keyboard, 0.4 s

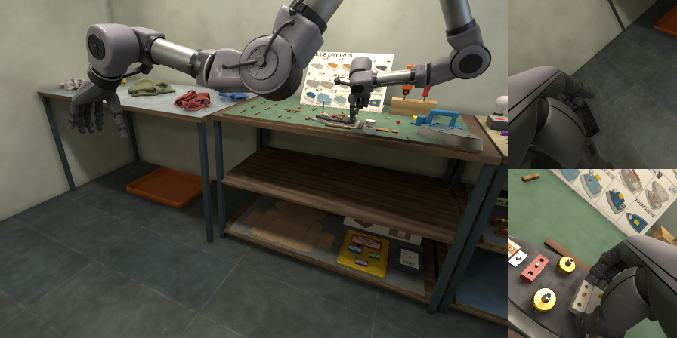R 421 307 1177, 0 100 0, 44 0 90, 35, tips 14 22 124, 23 72 125, 5 72 125, -12 43 55, -28 41 51. L -355 216 665, 0 100 0, 85 0 -53, 96, tips 15 12 123, 26 -105 124, 5 -106 125, -16 -106 122, -40 -102 103. Base. Camera 1141, 0 43 90, 100 -1 0

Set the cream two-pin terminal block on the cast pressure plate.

R> f2 x14 thumb -2 -18 5 index 1 10 1 middle 0 8 2
